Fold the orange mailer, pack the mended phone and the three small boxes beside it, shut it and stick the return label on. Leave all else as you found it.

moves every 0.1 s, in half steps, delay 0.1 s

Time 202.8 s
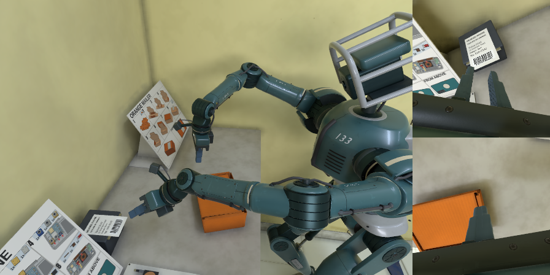C532 R487651446491600498484500599000e540589506 L440651382420559505544554572025e545599340

R499500502
hold
L500500500498500499500
L497508501488508502500
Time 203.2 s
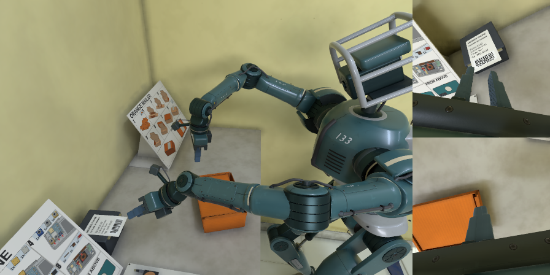C532 R487652447492600499484500599000e539590505 L440651382419558505544555571025e545600340

L495516502478516506500
L493526502466524510500
L490530503459530512500
L490534503454532512500e493524506
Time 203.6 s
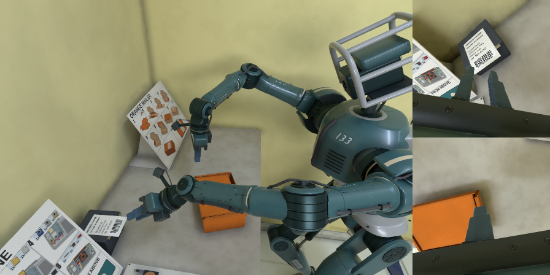C532 R487652447491600499484500599000e539590505 L438655382417555505549570552025e544601341

L490534503454532514500e493524508
L491534501454532514500e497524503
L490532503454532512500e495532502
L480526503467524508500
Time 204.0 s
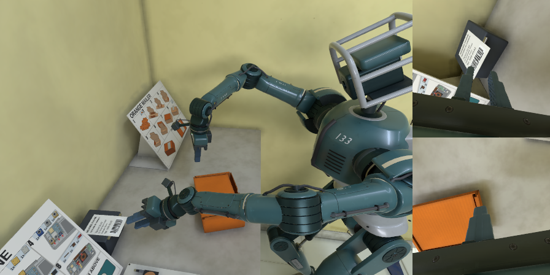C532 R487652447491600499484500599000e540590505 L436663383413549508549587507025e543608343

L468520505478514506500
L465512506490508505500e488532530
L468508505497502501500
L470502501
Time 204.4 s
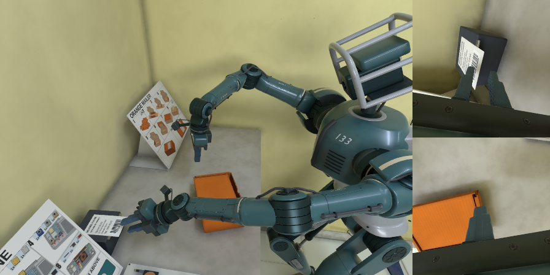C532 R487652447491600499484500599000e540590505 L430666383412547509547588495025e541612347

L474498505
L486500503
hold
L499498497
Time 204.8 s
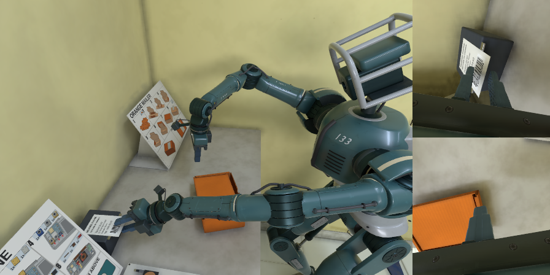C532 R487652447491600499484500599000e540590505 L426666384412547509547588495025e540615354

hold
hold
L500500500500500500474
hold
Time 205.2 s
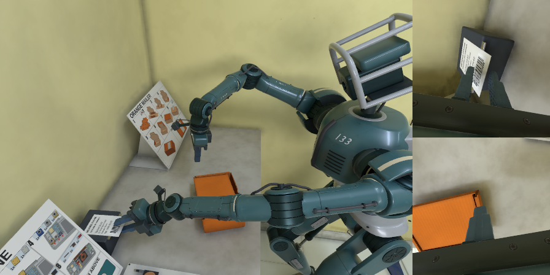C532 R487652447491600499484500599000e540590505 L426666384412547509547588495025e540615354

hold
hold
hold
hold
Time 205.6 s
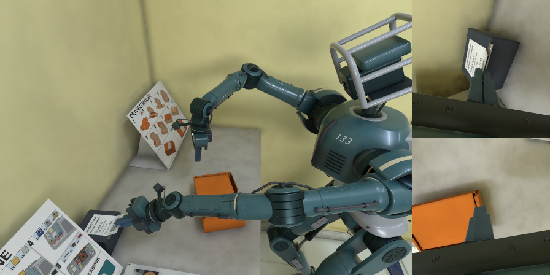C532 R487651447491600499484500599000e540590505 L425663384411545509545589495000e540614354

hold
L504520500e499508497
L504514501e503508493
L502508501e500508496
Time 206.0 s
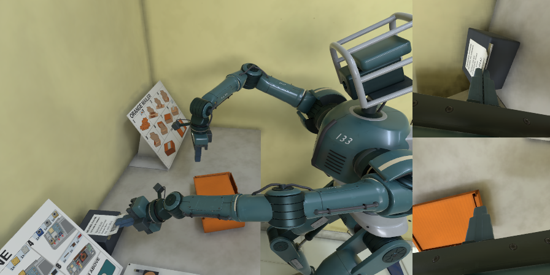C532 R487651447491600499484500599000e539590505 L425663384411545509545589496000e540615353

L502504501
hold
hold
hold
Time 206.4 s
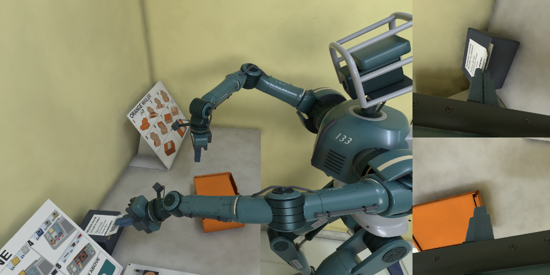C532 R487652447491600499484500599000e539590505 L425662384412546509546589495000e540615352

L500488500
L499468502499500497500
L511446500
L529438498
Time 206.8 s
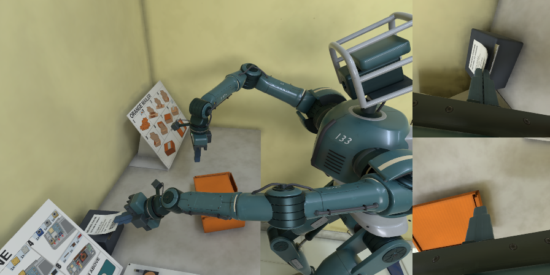C532 R487652447491600499484500599000e540590505 L425658384412547509547588495000e540613352

L542436497
L554444504
L571460517500496500500
L587476530500494500500e522464459
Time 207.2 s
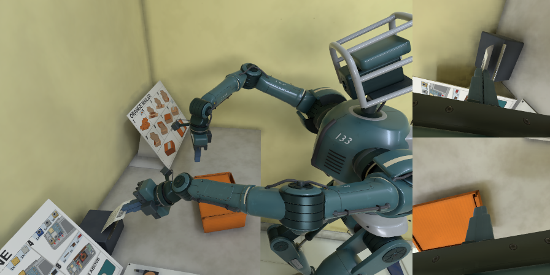C532 R487652447491600499484500599000e540590505 L435646384412547509547588495000e544603342

L597490538500494500500e521468468
L598496541501494498500
L599500543501494498500
L599500543500494500500
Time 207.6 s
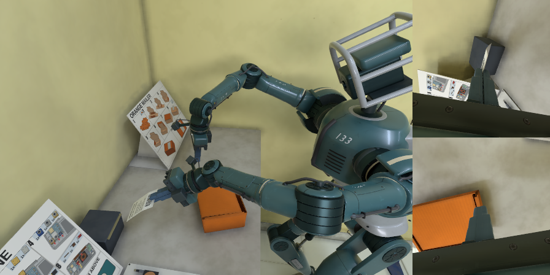C532 R487652447491600499484500599000e539590505 L456644392412548505548588497000e548596335

L600500542500492500500e505480504
L600500542500492500500
L600500546500492500500
L598502547500492500500
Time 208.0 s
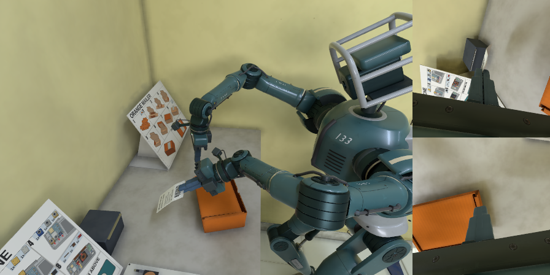C532 R487652447491600499484500599000e540590505 L477644401412547500547588500000e549592335

L595504555501490498500e483486554
L590506561501488498500
L582510571498484499500
L574512574498484499500
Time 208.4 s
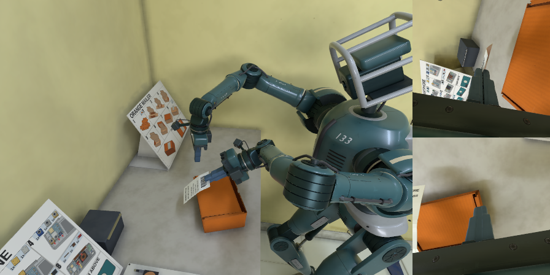C532 R487652447491600499484500599000e539590505 L496644413412548494547588504000e546590345

R500500500 L559510564500486500500
L544510547500488500500
L522506526
L507502509
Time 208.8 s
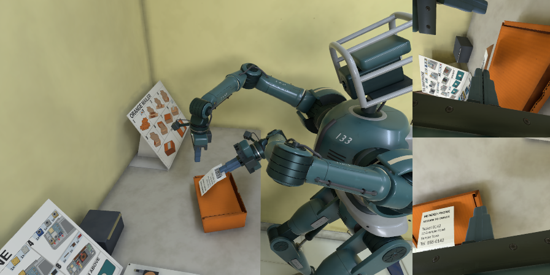C532 R487652447491600499484500599000e539590505 L508646425413547485547588508000e542592364

hold
hold
R507504477501500498500 L498518499
R512508453500498494500 L498536499
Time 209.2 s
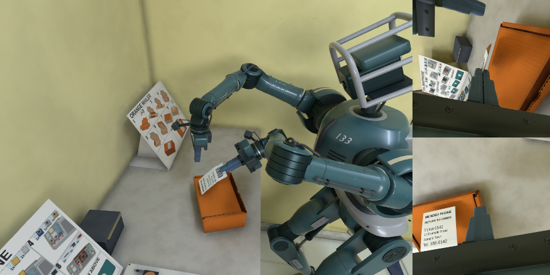C532 R487652446491600499484500599000e539590505 L508647426413547485547588508000e542593366

R513512439501498492500 L505542498
R514512437500500494500 L514538501
R517512436500500494500 L518534503e500500522
R515512439500500494500 L516530502e504488527
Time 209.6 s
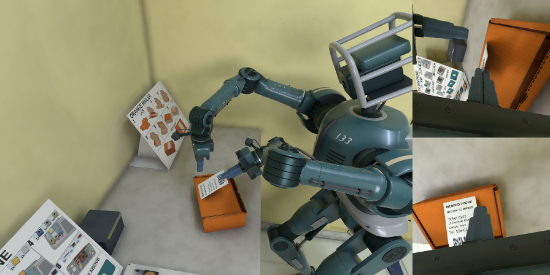C532 R490654433496600500483500599000e536591496 L509655426413547485547588508000e541597368

R515520450502500494500 L512528503e502496522
R514528465 L510528502e499510514
R509532482 L508526501e497514512
R506530496498500499500 L508522501
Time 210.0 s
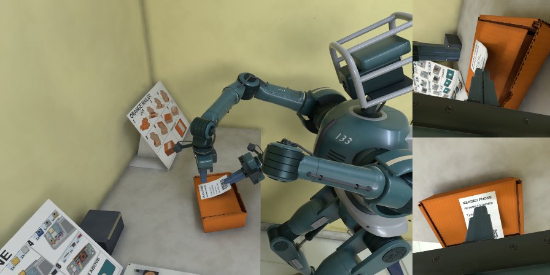C532 R493659424500600501483499599000e534593486 L512661426413547485547588508000e541597373

R504520501 L504512501
L502506501
hold
hold
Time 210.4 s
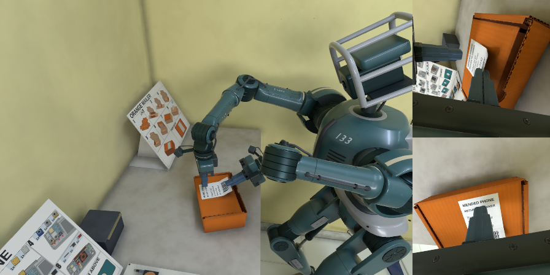C532 R494662424500600500483500599000e534595487 L513664426413547485547588508000e541599374

hold
hold
R500518500
R500534500
R500536500
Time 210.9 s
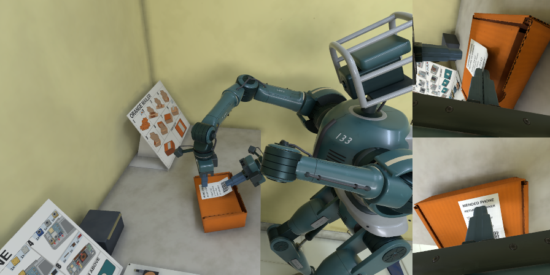C532 R494663424500600500483500599000e534596487 L513664426413547485547588508000e541599374

R500526500
R500514500
hold
R500504500
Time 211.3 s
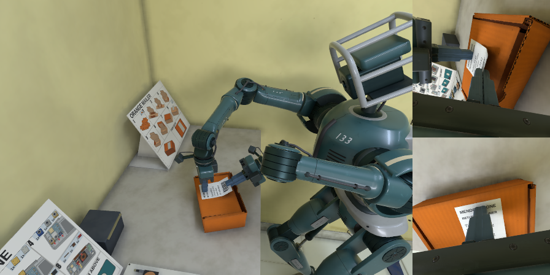C532 R494668424500600500483500599000e533598486 L513664426413547485547588508000e541599374

hold
hold
R500506500
R500510500
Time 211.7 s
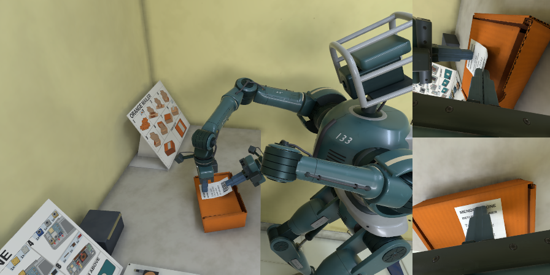C532 R494668424500600500483500599000e533598486 L513664426413547485547588508000e541599374

hold
hold
L500500500500500500514
L500500500500500500510
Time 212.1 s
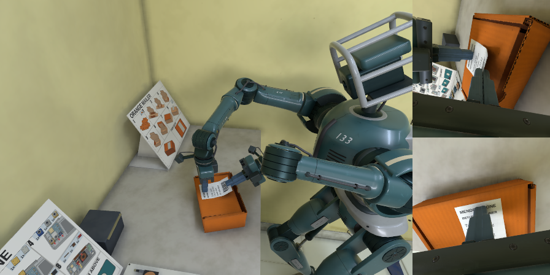C532 R494669424500600500483500599000e533598487 L513664426413547485547588508000e541599374

hold
hold
L506500500
L522498504
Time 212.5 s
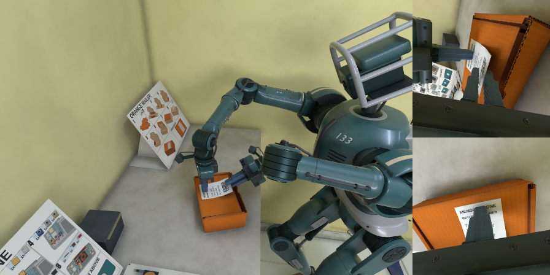C532 R494669424500600500483500599000e533598487 L513664426413547485546588508010e541599374

R502500501 L538494507501500496500
R502482501 L549490506501500492500e504490512
R514478501 L543484483502500484500e508464486
R533490504 L527480442504500474500e510450426
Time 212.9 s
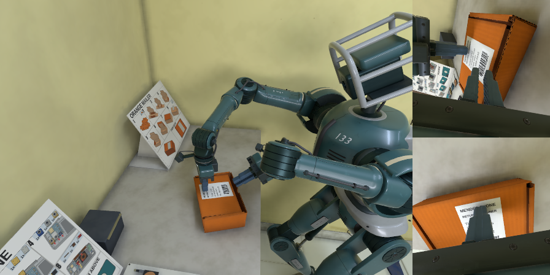C532 R495666424500600500483500599000e533597487 L522662426416553486552585508010e542596375

R535512505e505488515 L513478408506498468500e513456374
R518526503 L507478395506498468500e525468351
R504522500 L503478396505500470500e538482343
R500512500 L497476393504500474500e554498343
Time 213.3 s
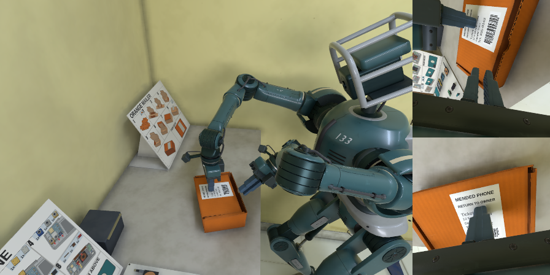C532 R500669425500600500483500599000e534595489 L525657408428569488568573512010e544589354

R504500501 L492474389502500477500
R510484502 L488474390503500482500
R520478504 L486472389502498484500
R529488503 L488470390501498486500
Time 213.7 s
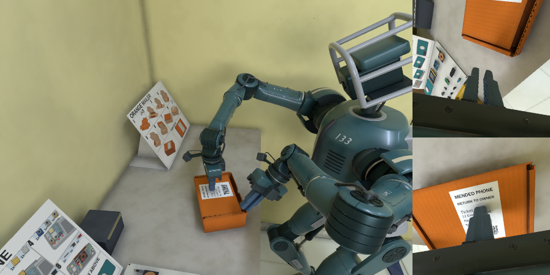C532 R501667425500600500483500599000e534595490 L523652385440580490578561513010e559589322

R525510503 L487474402501500487500
R510524502 L490482427500500489500
R502524501 L494488455500500494500e541504473
R502514501 L497496481
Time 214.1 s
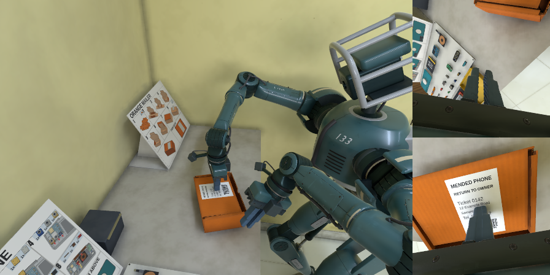C532 R505669426500600500483500599000e535594492 L521647367448585491583553514010e577594304

R502498501 L498500495
R506478502
R514472503
R528490505
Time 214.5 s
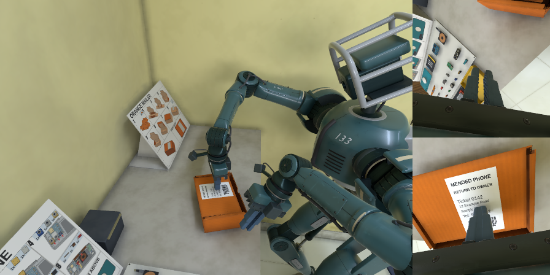C532 R506666426500600500483500599000e535592493 L521647366448585491584553514010e579593302

R529514503
R514528501
R504526501
hold
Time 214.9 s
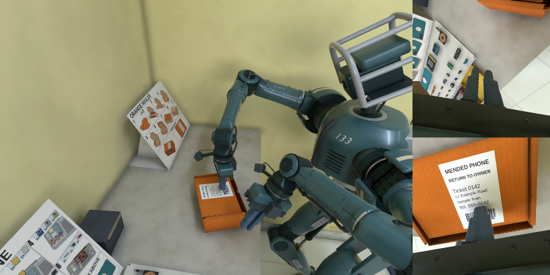C532 R510669427500600500483500599000e535593494 L521647366448585491584553514010e579593302

R502498501
R504478501
R512472503
R526490504
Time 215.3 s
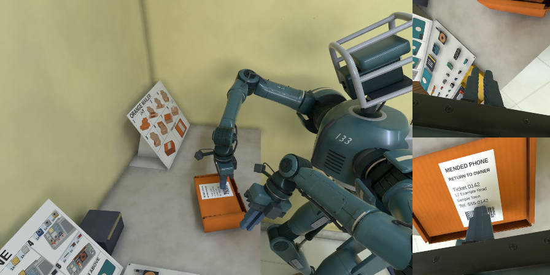C532 R511666427500600500483500599000e536592495 L521647366448585491584553514010e579593302

R528514505
R514528503
R504526500
hold
